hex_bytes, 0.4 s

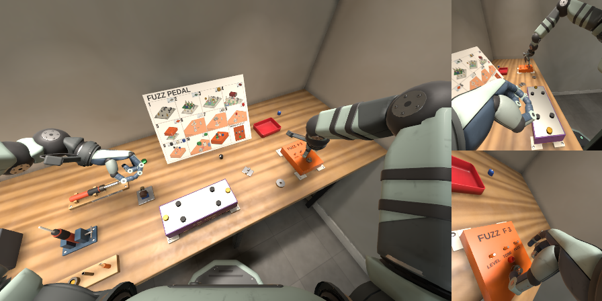R 347 566 443, 1 100 -1, 71 0 71, 38, tips 13 4 97, 13 73 96, 5 37 63, -9 33 55. L -241 414 226, 51 66 -56, -75 1 -66, 0, tips 14 -33 90, 16 -43 91, 6 -37 57, -8 -35 51. Base. Head 0 52. Camera 646, 0 79 62, 100 0 0

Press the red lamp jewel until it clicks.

800800800800800800A808028547C78017B77DF800800800800800800800800800800800800FFF800800800800800800800800800800800800800800800800800
